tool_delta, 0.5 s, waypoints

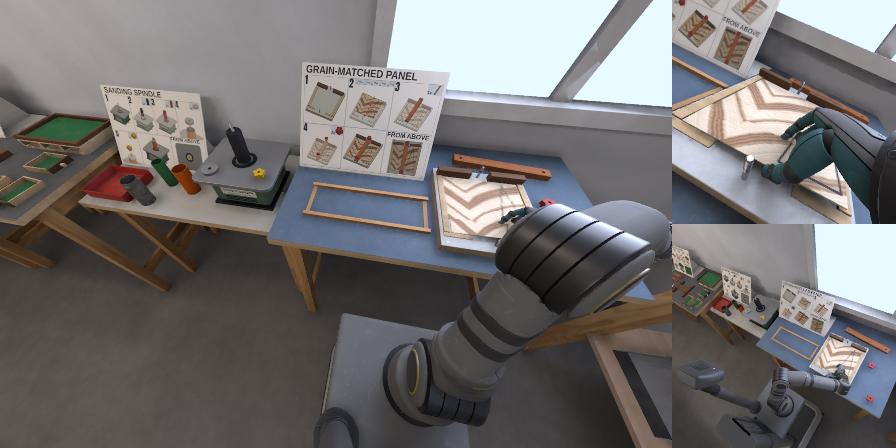R 433 470 327, -41 91 12, 19 -4 98, 26, tips 13 13 104, 13 66 105, 5 38 53. Base. Camera 1371, 0 80 60, 100 0 0

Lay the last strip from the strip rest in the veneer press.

R503500505500500500501t500499500i500501500m500500500
